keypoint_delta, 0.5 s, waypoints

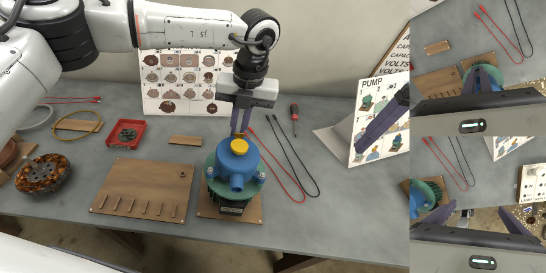R 374 282 205, 0 100 0, 93 0 -37, 128. L 91 375 350, 0 100 0, 97 0 -26, 12. Base. Head 15 48. Camera 560, 0 74 67, 100 0 0

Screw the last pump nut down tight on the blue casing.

R500500500 L506500494477500491523500512 B500500500 E501500
